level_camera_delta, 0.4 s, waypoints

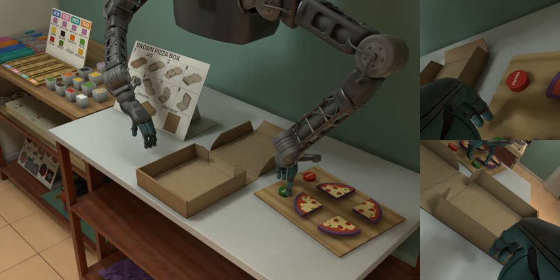R -231 845 1532, 0 100 -1, 69 -1 -72, 88, tips 15 -5 125, 21 98 125, 4 98 125, -12 99 121. L 241 892 1319, 1 100 0, -10 0 -99, 69, tips 15 -5 124, 21 -89 125, 4 -89 125, -12 -89 121. Base. Camera 1793, 0 49 87, 100 0 0

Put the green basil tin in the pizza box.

R500500500500500500501t500500500i500500500m500500500r500500500 L495525499500500500501t500500500i500500500m500500500r500500500 B500500500
